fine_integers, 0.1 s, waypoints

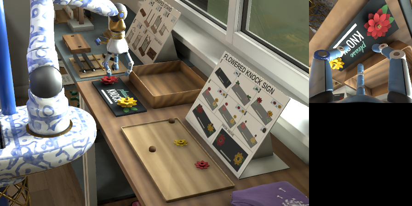R 401 304 102, -2 1 -100, 95 32 -1, 66, tips 0 -41 147, 35 20 146, -35 20 147. Base. Camera -149 -1531 930, 32 83 -46, 93 -36 2
40057,30364,10232,-18133,-25383,36,6558,0,-4091,14658,3542,2021,14640,-3537,2010,14671,0,0,0

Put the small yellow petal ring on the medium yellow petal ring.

41521,20173,10232,-18341,-25253,210,6582,0,-4074,14626,3564,2045,14645,-3566,2030,14676,14,-37,-2
